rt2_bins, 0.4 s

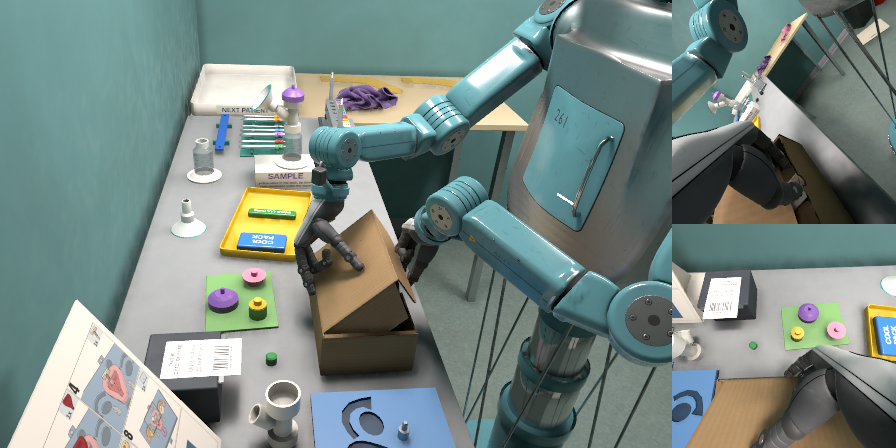R 516 24 118, -33 66 -67, 64 -37 -68, 68, tips 15 -12 123, 15 97 126, 6 44 75. L 382 24 117, 19 -1 -98, 5 100 0, 13, tips 14 -27 125, 15 -67 125, 6 -44 74. Base. Camera 681 766 684, -19 -84 -52, -98 18 6

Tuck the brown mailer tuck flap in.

0 129 128 129 132 134 125 81 128 128 128 128 128 128 128 128 128 136 128 131 128 128 128 219 128 128 128 128 128 128 128 128 128 128 128 128
